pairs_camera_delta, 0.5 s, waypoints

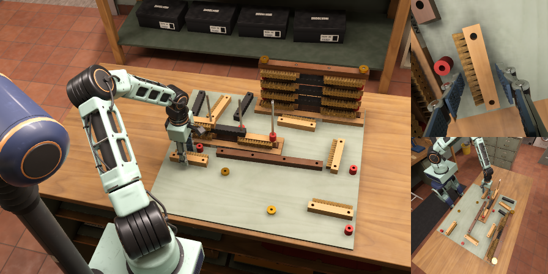R -65 60 1629, 11 64 76, -29 75 -60, 55. Base. Camera 2131, -11 -64 -76

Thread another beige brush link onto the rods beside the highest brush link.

position x=+0 y=+0 z=+1 rotation rx=+0.2 ry=+0.0 rz=+0.0 grip=-39 | base forward=+0 left=+0 turn_left=+0.0
